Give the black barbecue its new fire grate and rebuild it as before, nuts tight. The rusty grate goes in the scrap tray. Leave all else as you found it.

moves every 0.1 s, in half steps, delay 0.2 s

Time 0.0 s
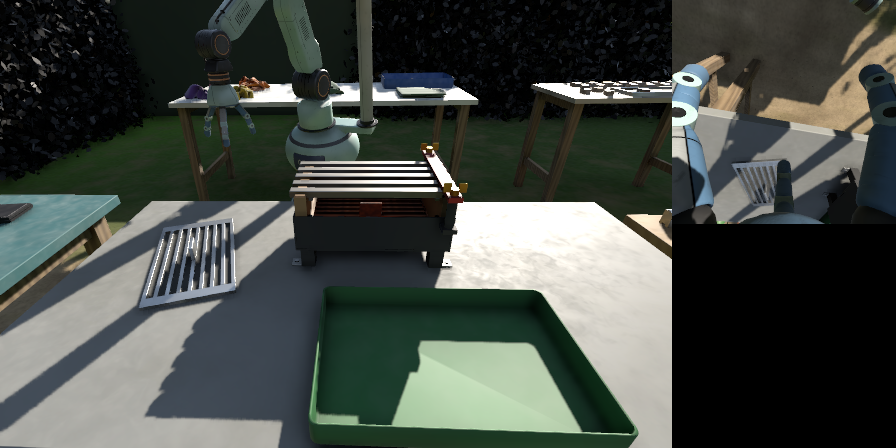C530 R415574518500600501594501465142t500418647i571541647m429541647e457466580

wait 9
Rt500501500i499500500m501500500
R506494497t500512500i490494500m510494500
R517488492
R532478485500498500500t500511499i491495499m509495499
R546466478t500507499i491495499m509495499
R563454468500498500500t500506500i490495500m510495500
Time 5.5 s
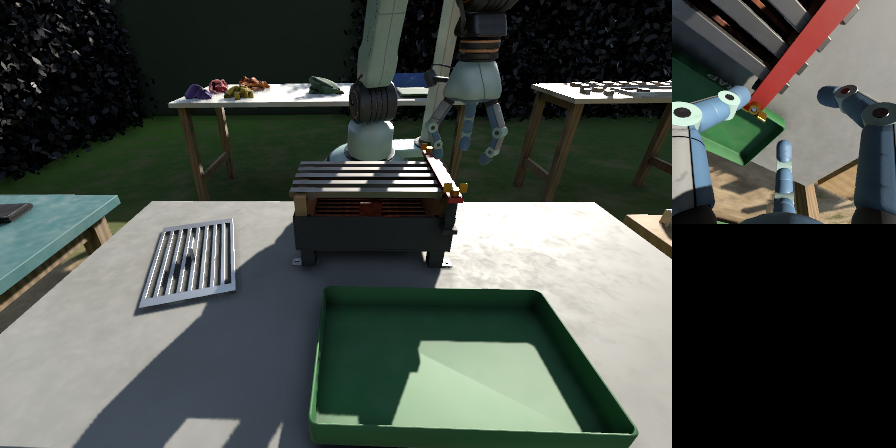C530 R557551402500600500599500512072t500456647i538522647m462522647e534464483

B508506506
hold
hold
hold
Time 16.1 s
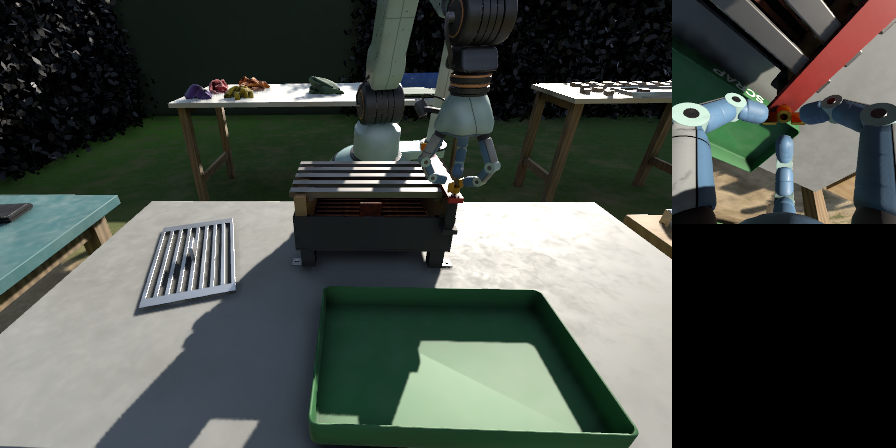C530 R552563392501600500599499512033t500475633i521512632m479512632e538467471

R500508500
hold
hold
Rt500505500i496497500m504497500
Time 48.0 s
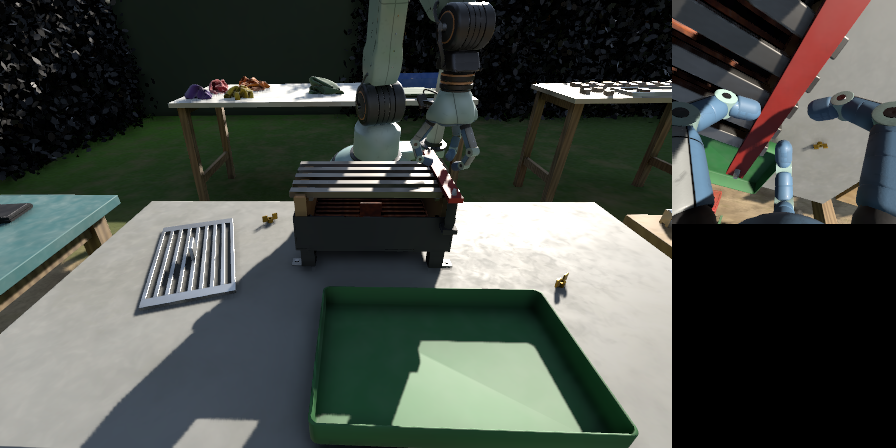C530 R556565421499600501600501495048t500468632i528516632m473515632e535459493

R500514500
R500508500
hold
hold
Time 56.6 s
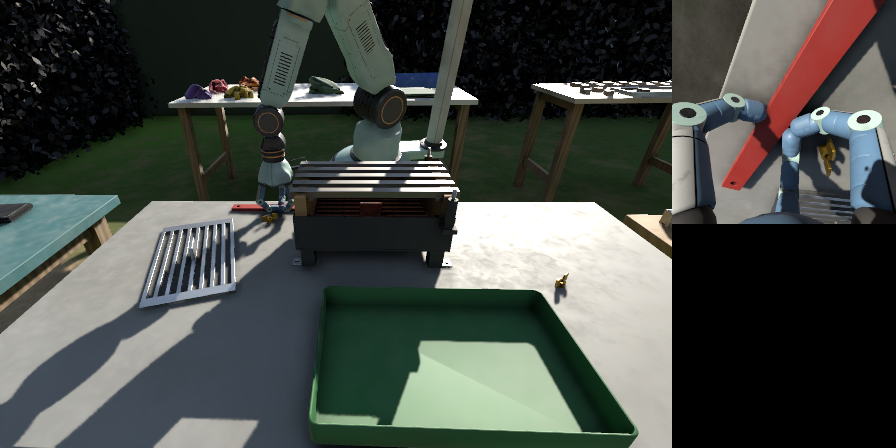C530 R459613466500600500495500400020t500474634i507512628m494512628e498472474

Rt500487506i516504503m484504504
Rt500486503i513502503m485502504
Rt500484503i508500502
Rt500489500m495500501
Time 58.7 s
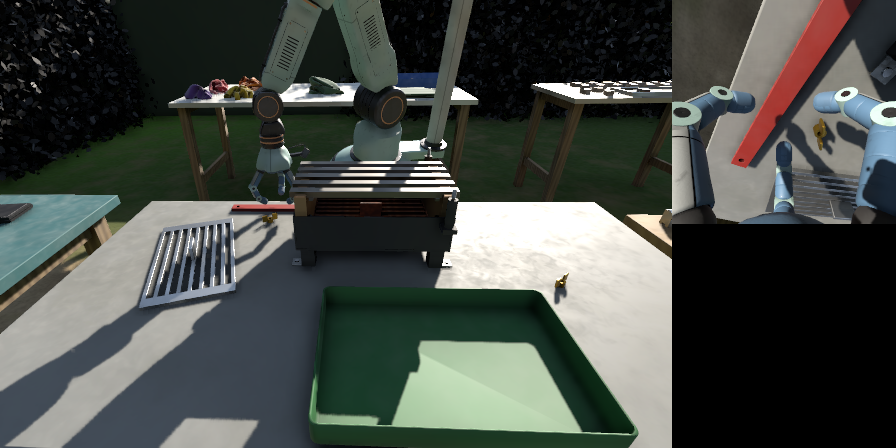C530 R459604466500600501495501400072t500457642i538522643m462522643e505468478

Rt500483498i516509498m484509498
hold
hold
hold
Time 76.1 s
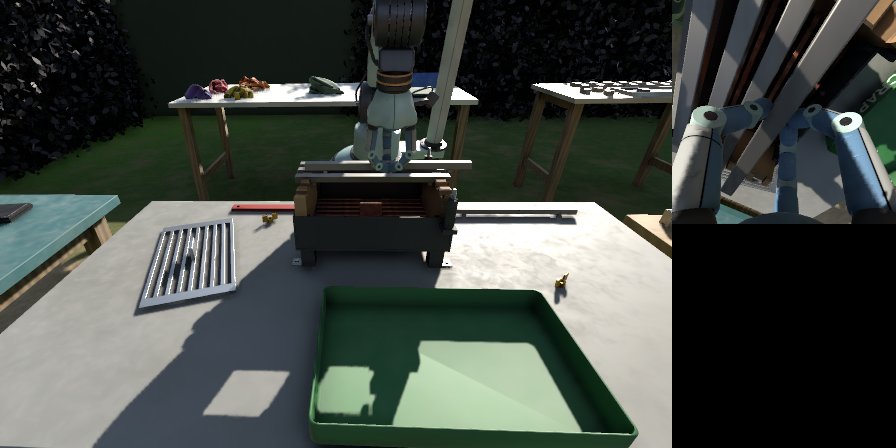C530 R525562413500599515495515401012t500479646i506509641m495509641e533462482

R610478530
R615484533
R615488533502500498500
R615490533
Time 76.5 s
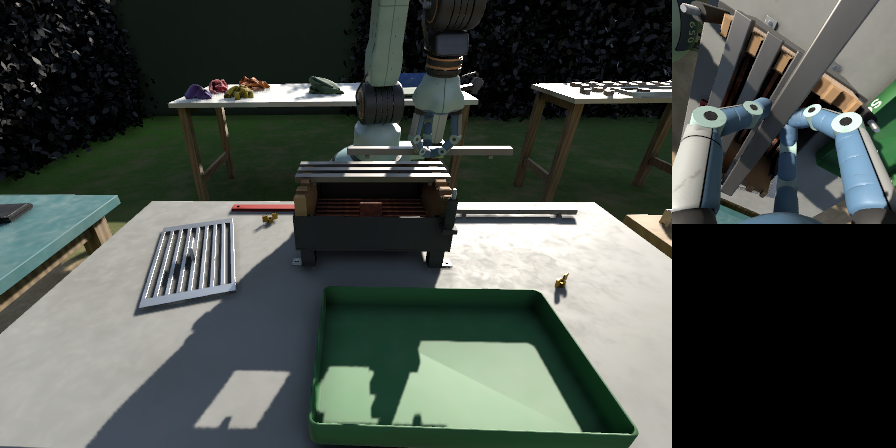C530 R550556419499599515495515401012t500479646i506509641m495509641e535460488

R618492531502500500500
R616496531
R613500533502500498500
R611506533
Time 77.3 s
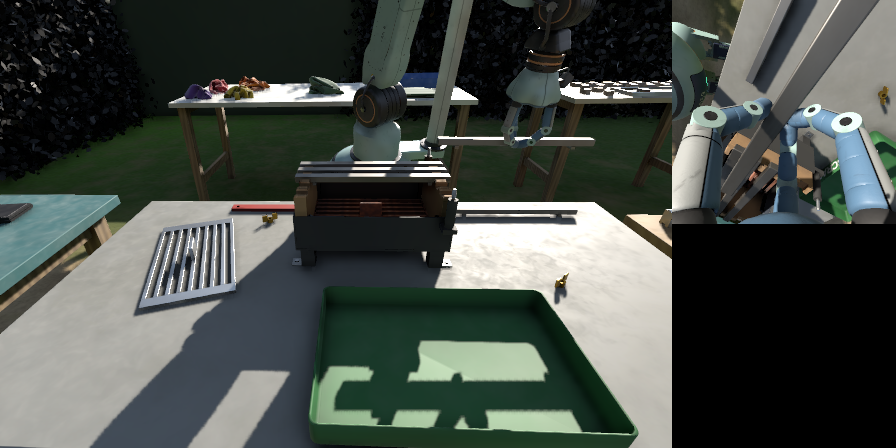C530 R597557432498599516495516401012t500479646i506509641m495509641e544462483

R557564515
R533574509
R514580503
R502580500
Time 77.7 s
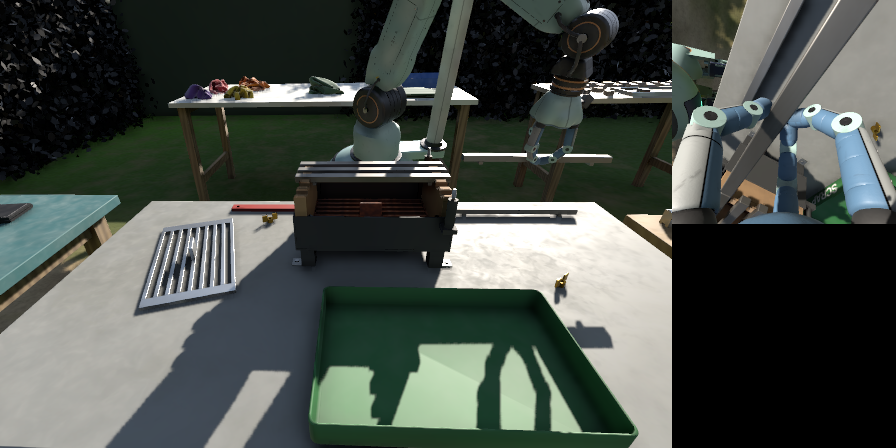C530 R614571437498598517495517402012t500479646i506509641m495509641e555467477

R500582498
R498580500500500500500
R498576500
R498572500
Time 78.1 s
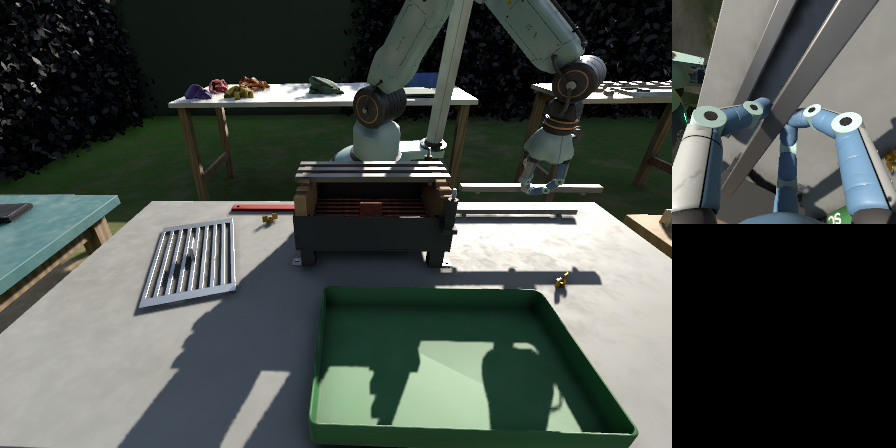C530 R615590437498598518496517402012t500479646i506509641m495509641e562472470

R500564498
R500548500
R500532500
R500518500
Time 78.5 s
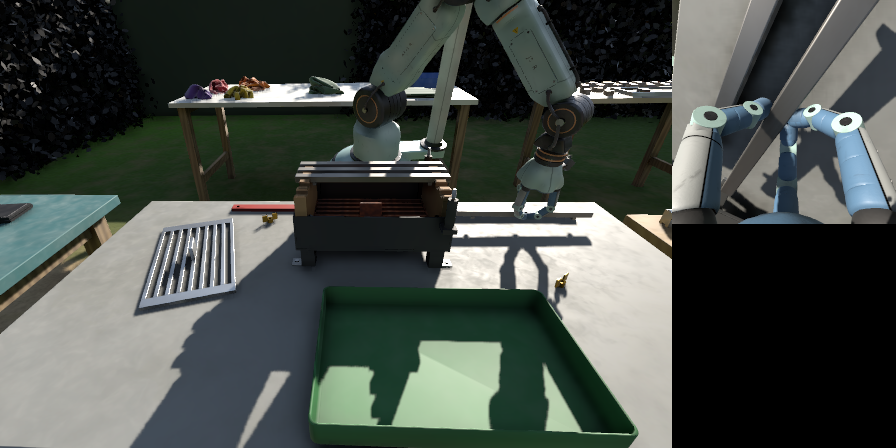C530 R615604437498598518496518402012t500479646i506509641m495509641e569479464

R498510500
R498504500
hold
hold
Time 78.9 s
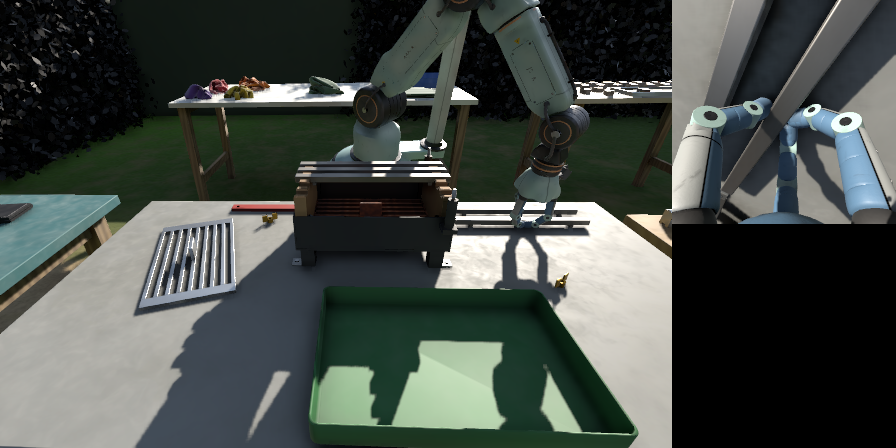C530 R615610437499598517496517402012t500479646i506509641m495509641e571482462

R500496500
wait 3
R500500500t500524487i484487487m516487487
Rt500514493i494493495m506493495
Rt500501499i509502503m491502503
Rt500494501i517506506m483506506
Rt500494501i519507506m481507506
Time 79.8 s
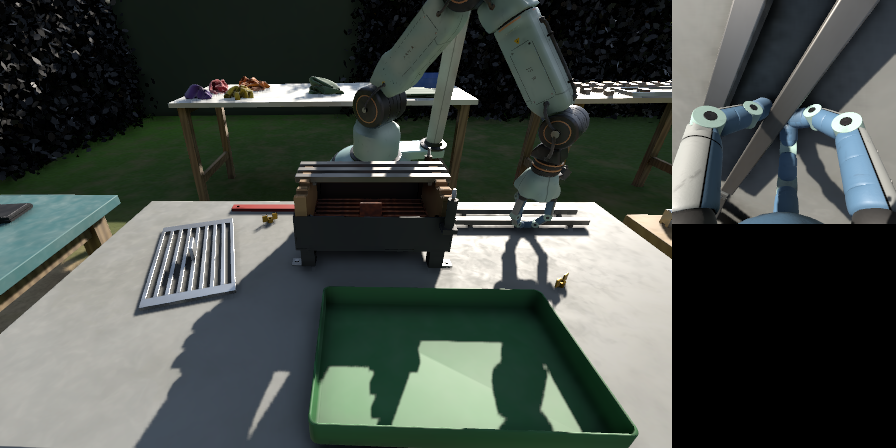C530 R615610437499598517496517402013t500479646i506509641m494509641e571482462

Rt500494501i518505505m482505505
Rt500498500i510502502m491502502
Ri507501502m494501501
R500502500t500501500
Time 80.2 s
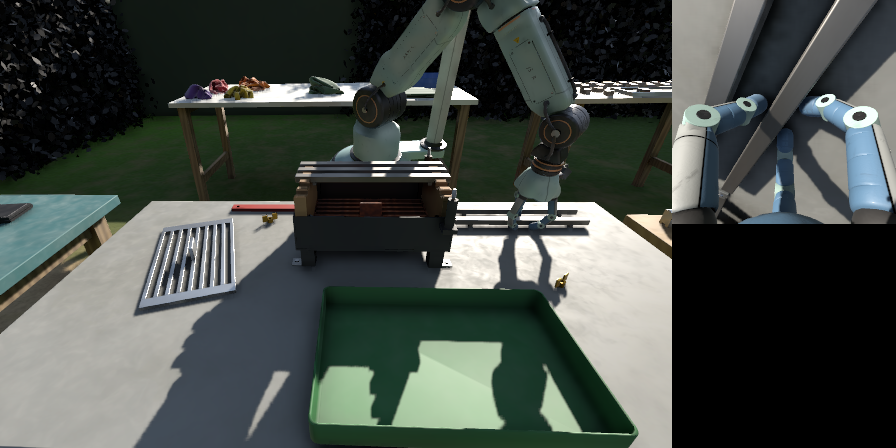C530 R615609437499598517496517402038t500472647i522514646m477514646e571482462

R500494502m497500501
R500480502
R500458500i499500500m502499500
R494436499i497499499m503499499
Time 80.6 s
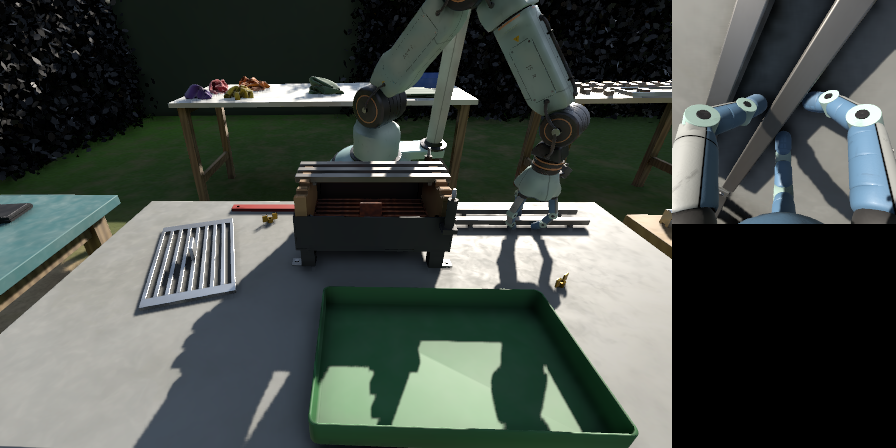C530 R615608437499598517496517402043t500473647i527514647m473514647e570481462

R480422498i496499499
R464418495m502500500
R449418491
R437418488m501500500
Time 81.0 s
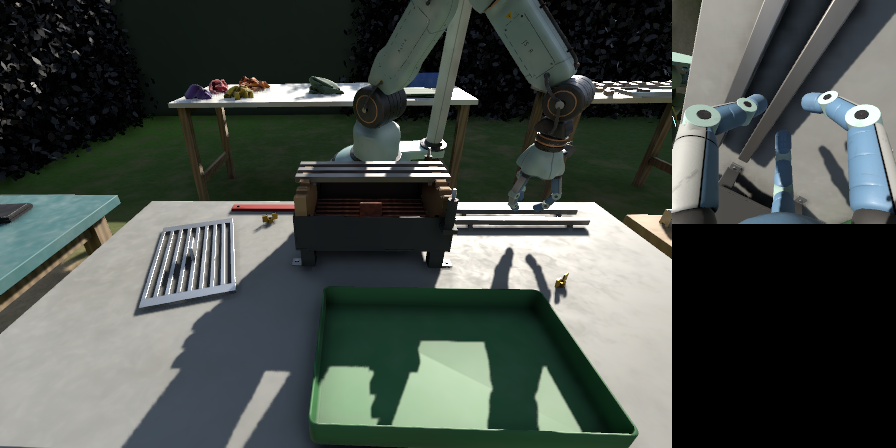C530 R612594437499599517496517402040t500473647i524514647m475513647e564475467

R425420485500500500500
R415426484
R405434483498502502500
R399442481
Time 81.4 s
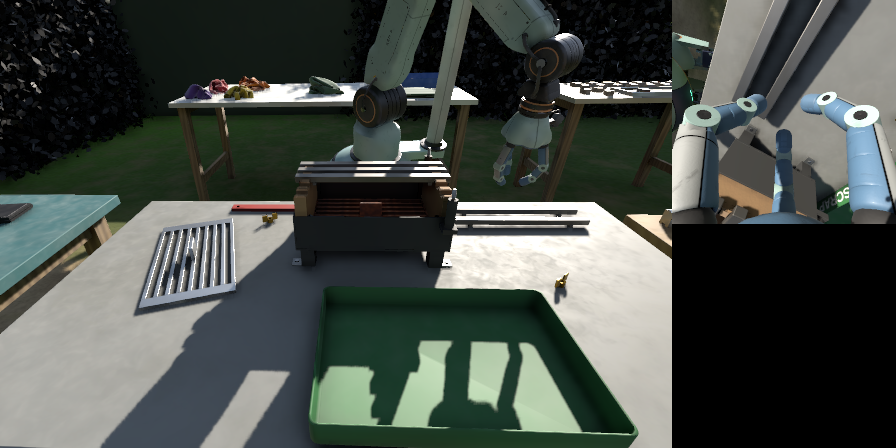C530 R597576434500599517496517402038t500473647i524513647m476513647e551466476

R397450480
R393458480
R389464480500500500500
R385470479498500500500
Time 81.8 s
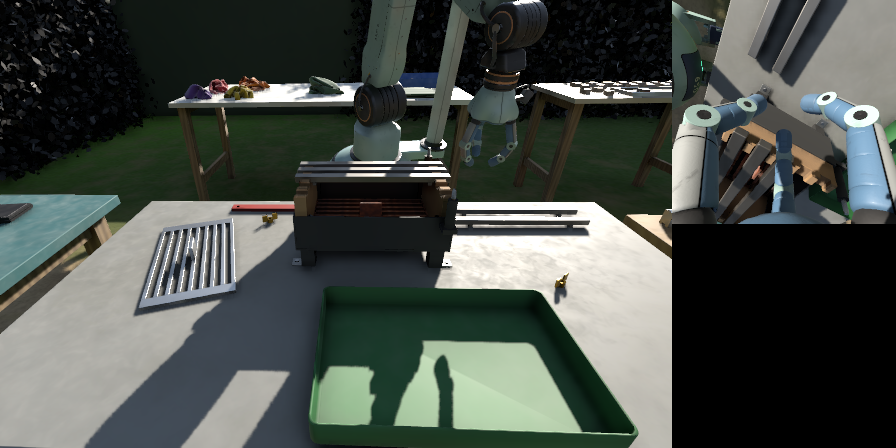C530 R575563430500599516495516401038t500473647i524513647m477513647e539461487

R386476477
R386480477
R386486477
R387494479498500502500
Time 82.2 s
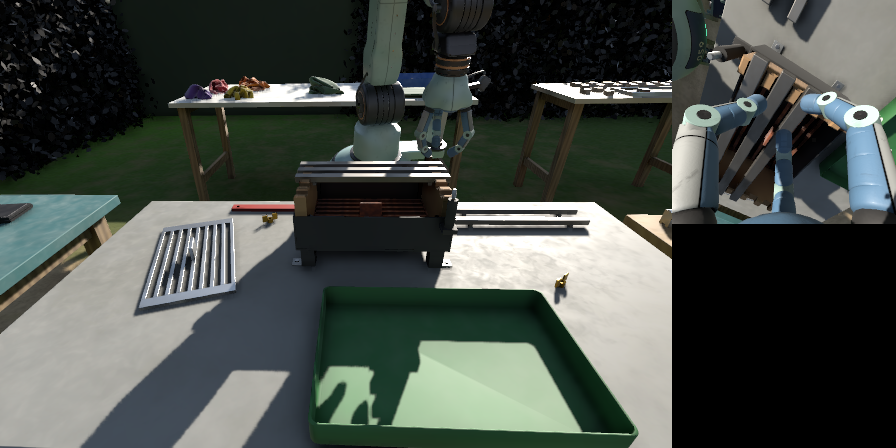C530 R550557426501599515495515401038t500473647i524513647m477513647e534458494

R395506480
R407518481
R429532483
R455538490
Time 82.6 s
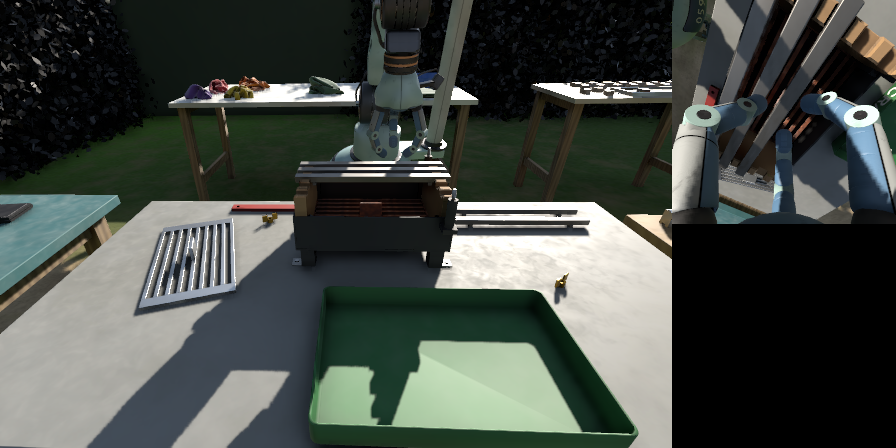C530 R527556422501599515494515401038t500473647i524513647m477513647e534459493

R478534496
R492522499
R498510500
hold
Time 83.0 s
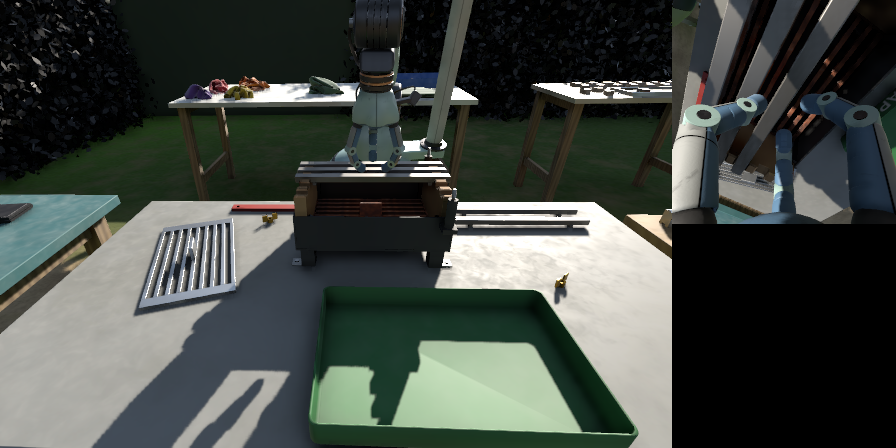C530 R519563420501599515495515401038t500473647i524513647m477513647e533460488

hold
R500510498
R498520498498498500500
R498528498
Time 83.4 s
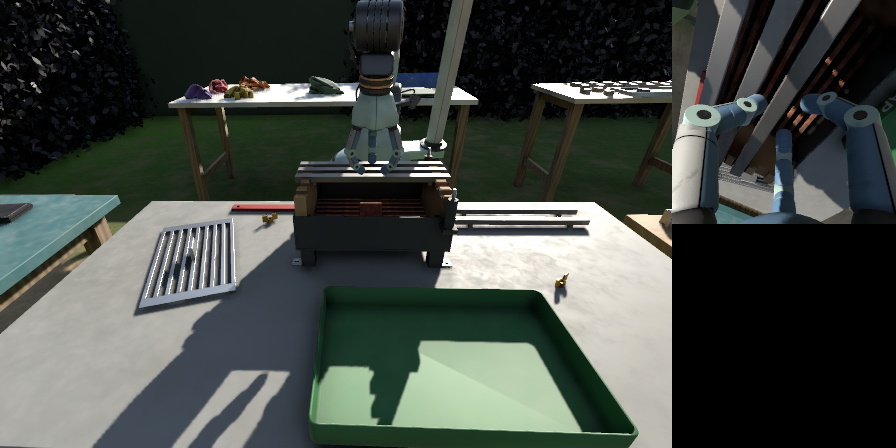C530 R518564420500599515495515401038t500473647i524513647m477513647e533460487

R500530500500500500500
R502526500
R500518500
R500508500
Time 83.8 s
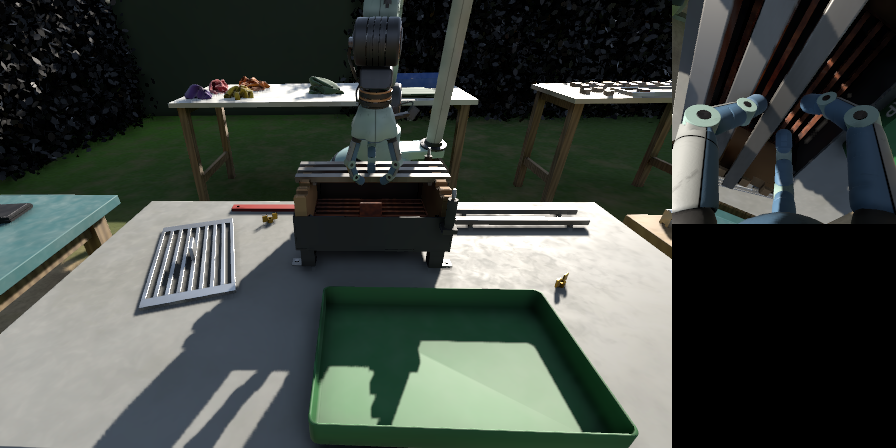C530 R518569420500599514495514401038t500473647i524513647m477513647e532461484

R500502500
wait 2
Rt500511500i490495500m510495500
Rt500507498i492496497m508495497
Rt500515493i481489490m519489490
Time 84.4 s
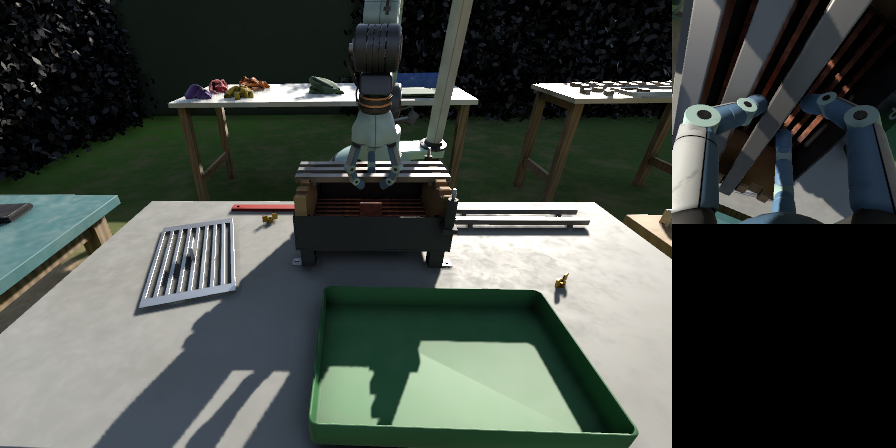C530 R518572420500599514495514401038t500473647i524513647m477513647e532461483

Rt500523486i475485481m525485481
Rt500525486i476485482m524485482
Rt500527486i481486486m519486486
R500494496
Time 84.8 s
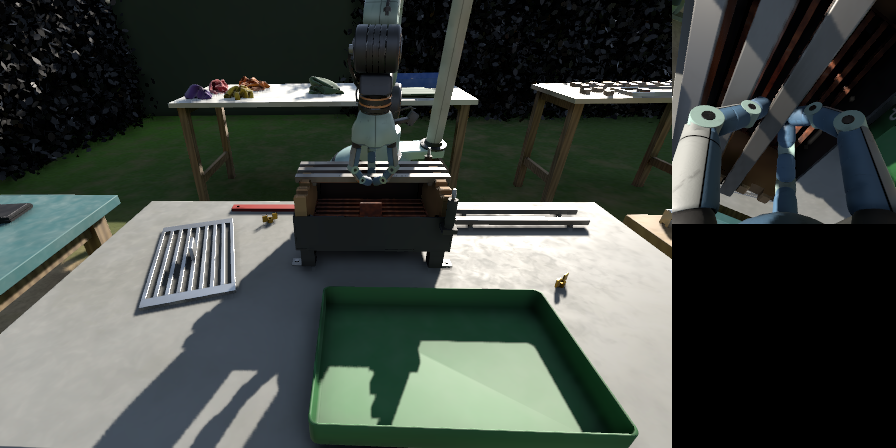C530 R518572421500599514495514401012t500478646i506508640m494508640e532461483

R500488496
R500480498
R500468498
R498466496
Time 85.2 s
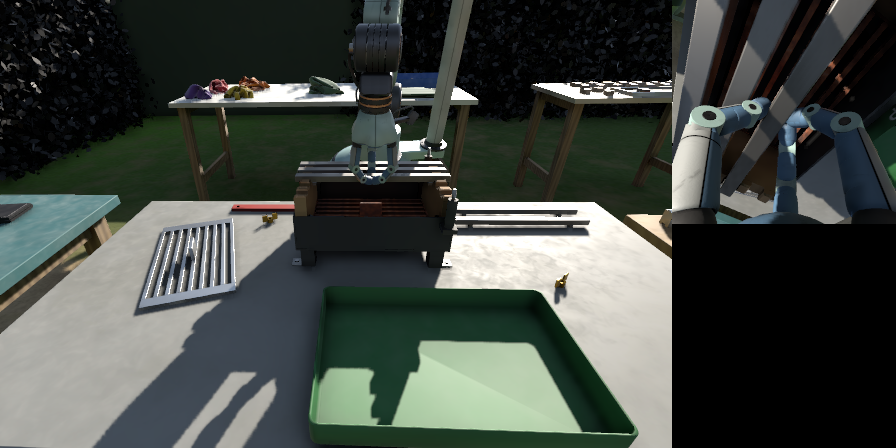C530 R518571421500599514495514401011t500478646i506508641m494508641e532461483

R498474498
R500480500
hold
hold
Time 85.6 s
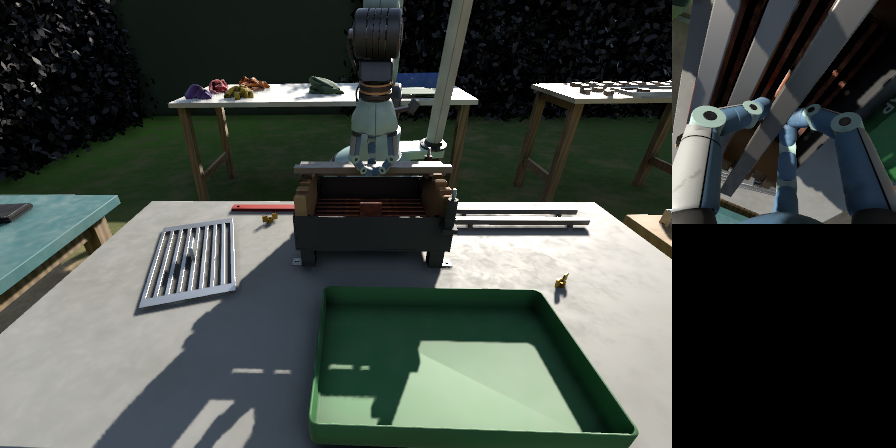C530 R518566420500599514495514401012t500479646i506508641m494508641e532461486

hold
R508492501
R520488502
R540482502
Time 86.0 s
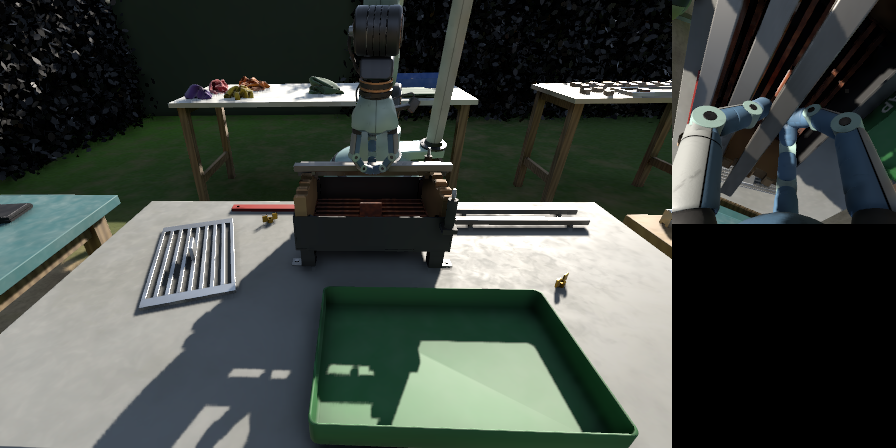C530 R518565420500599514495514401012t500479646i506508641m494508641e533460486

R558476501
R580472503502500500500
R598472505
R612478504
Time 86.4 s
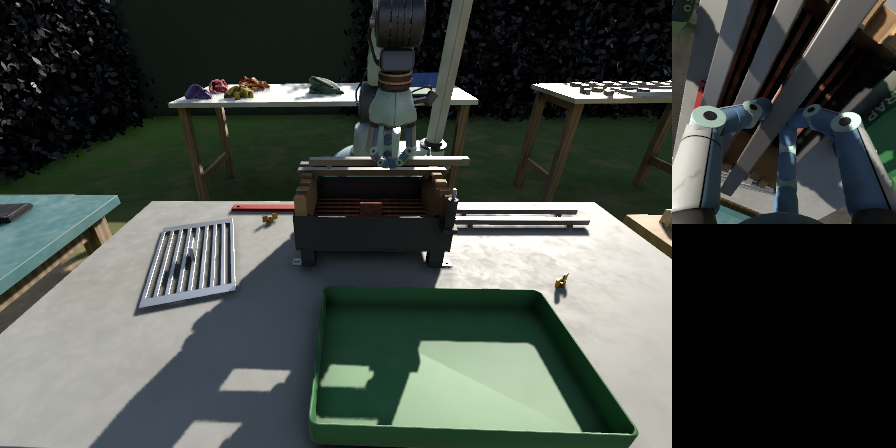C530 R529562420500599514495514401012t500479646i506508641m494508641e534460489

R620482505502500498500
R624484506
R626488504502500498500
R624490504
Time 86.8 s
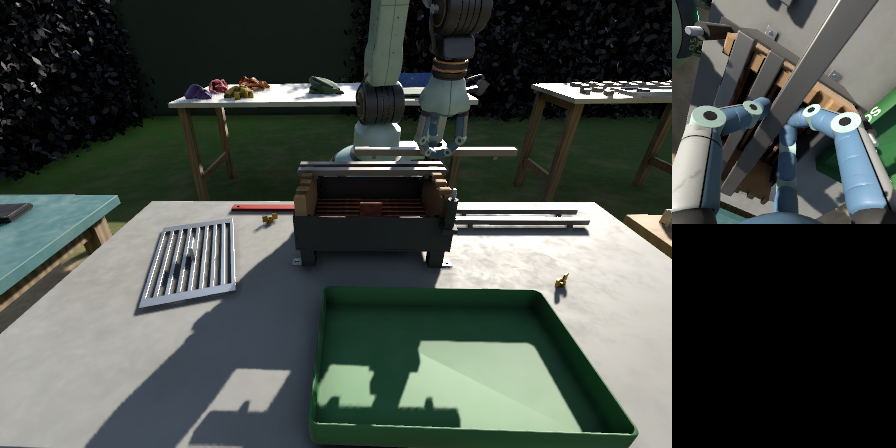C530 R554558421499599515495515401012t500479646i506508641m494508641e535459490

R626492506502500498500
R624496506
R618502505502500498500
R612514504
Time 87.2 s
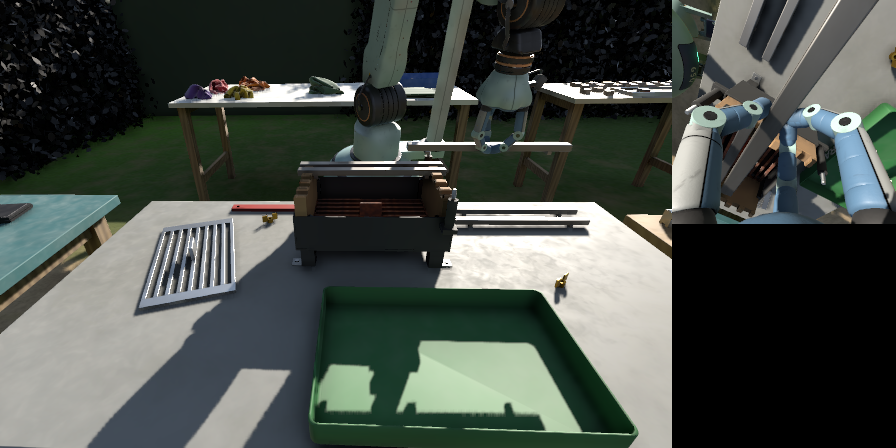C530 R578556422499599516495516401012t500479646i506508641m494508641e540462484

R606526504
R592542503502500500500
R574558501
R548574500
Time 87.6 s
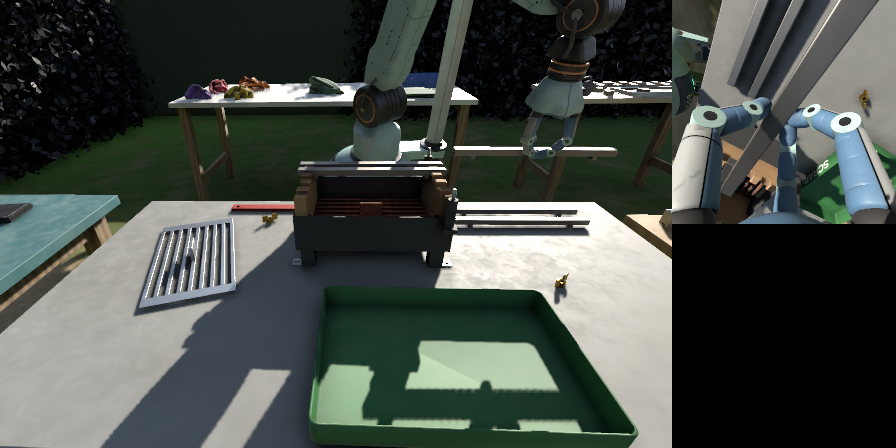C530 R603560423499599516495516401012t500479646i506508641m494508641e551467475

R524582500
R506584501
R500584498
R498586498
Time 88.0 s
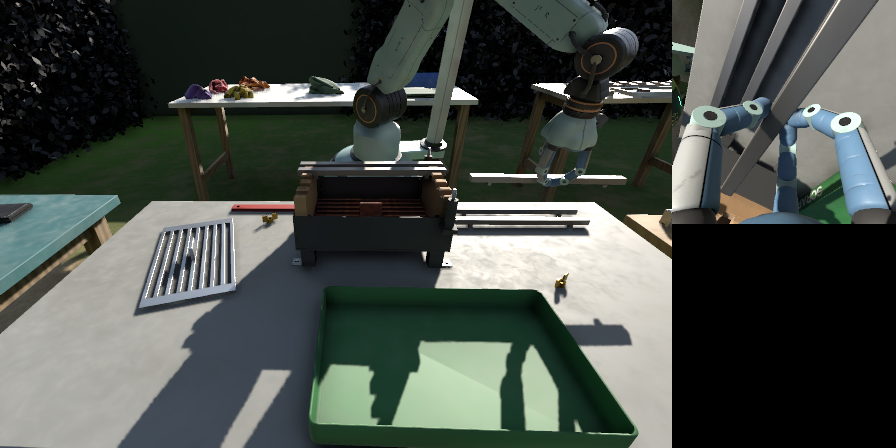C530 R615578423498598517495517402012t500479646i506508641m494508641e561473468

R498582500
R498576502
R500568500
R500552500
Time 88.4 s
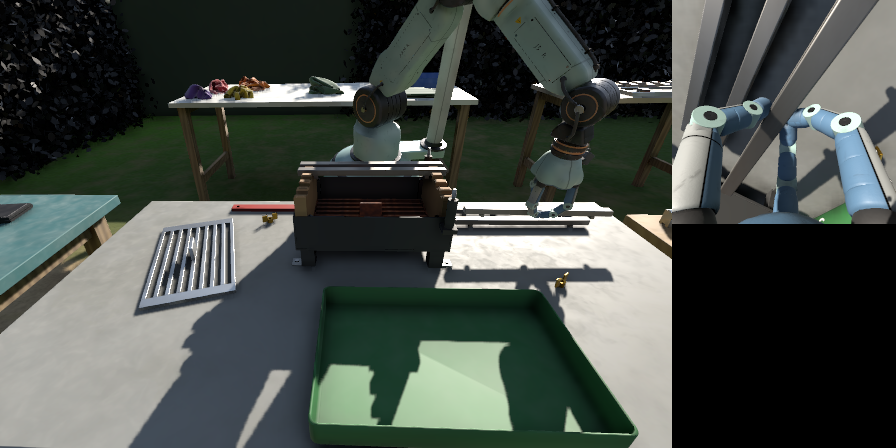C530 R614598423499598517495517402012t500479646i506508641m494508641e566480461

R498536500
R498522500
R500512500
R500504500
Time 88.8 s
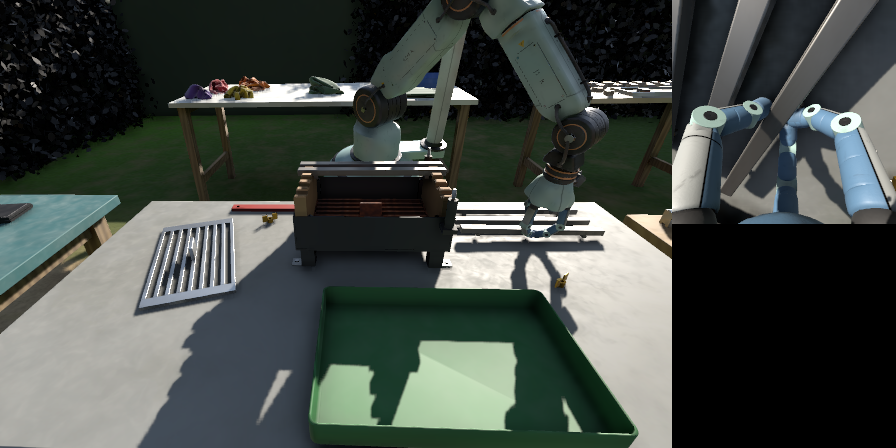C530 R614609424499598517495517402012t500479646i506508641m494508641e570486457

hold
hold
R500496500
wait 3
R500500500t500524487i484487487m516487487
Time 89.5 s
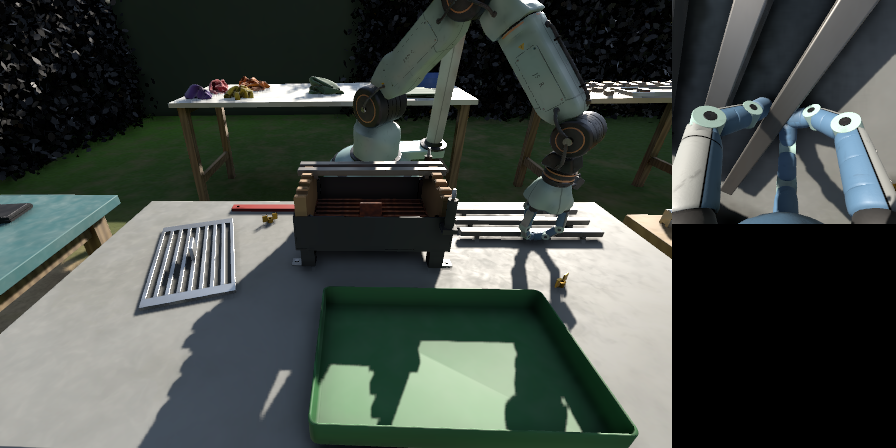C530 R614610424499599517496517402012t500479646i505508641m494508641e571486456

Rt500515493i494493495m506493495
Rt500502498i509502503m491502503
Rt500495501i518506506m482506506
Rt500495501i520507506m481507506
Rt500495501i518505505m482505505
Rt500498500i510503502m491503502
Ri507502502
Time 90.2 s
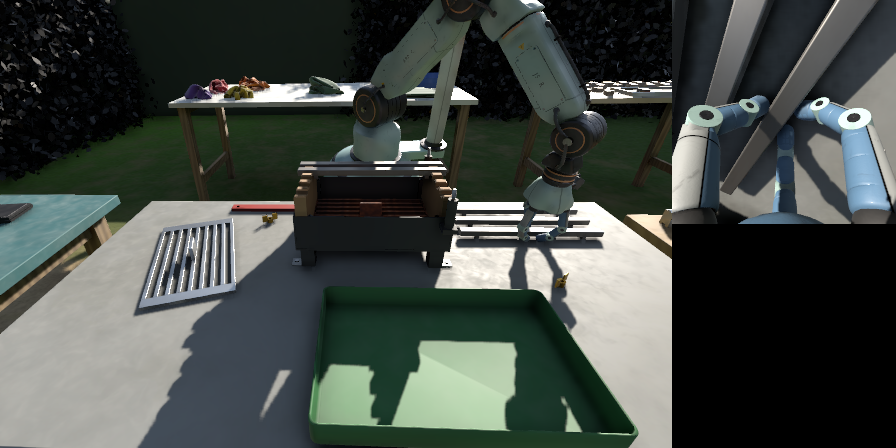C530 R614610424499599517496517402030t500475646i518512645m482512645e571486456

R500502500
R500494500i504502502
R500476500
R498450500i499500500m502500500
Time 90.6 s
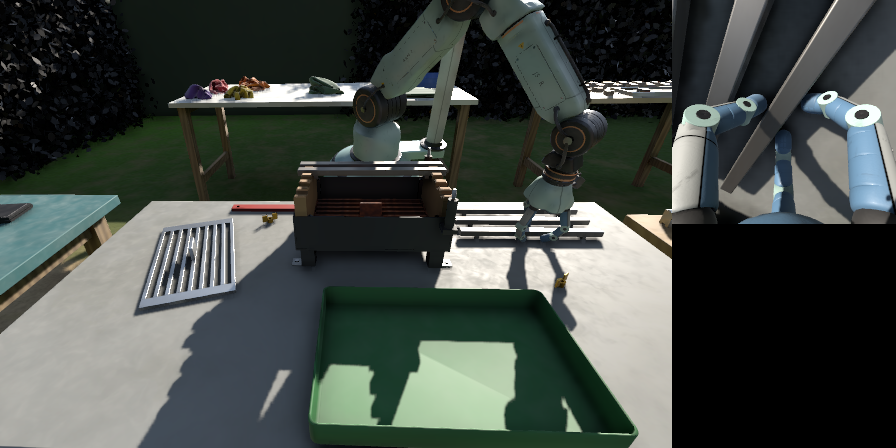C530 R614609423499599517495517402040t500473647i525513646m475514647e570486456

R490430501i496499499m503499500
R474418502
R458410502500500500500
R439408504
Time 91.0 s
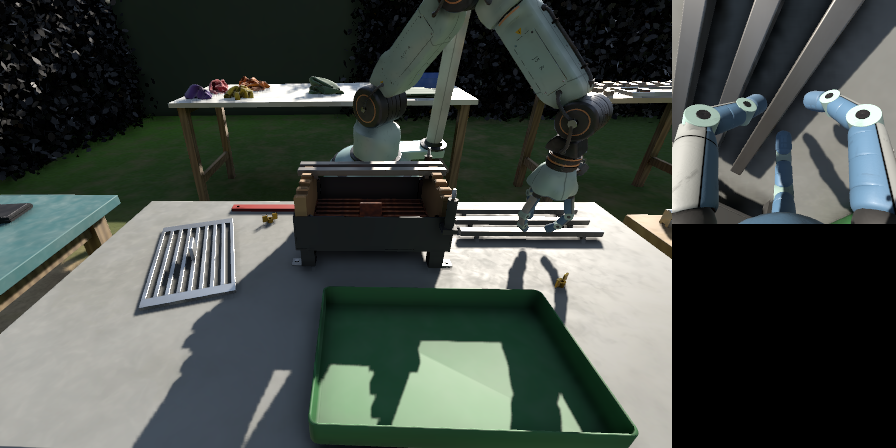C530 R613600423499599517495517402042t500473647i526514647m475514647e567481460

R423414505500500500500
R411420506
R403426507
R395434506500500502500
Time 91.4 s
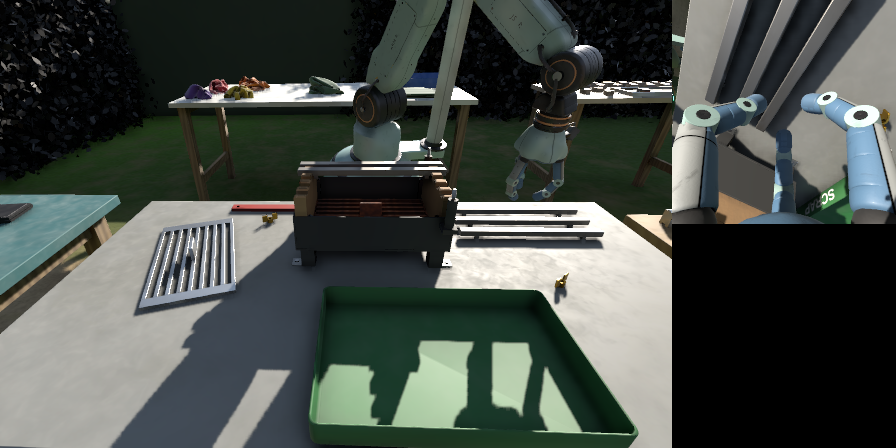C530 R603582424500599516495516401039t500473647i524514647m476514647e554470470

R387442506498500502500
R383452507
R381460507
R377468507500500502500
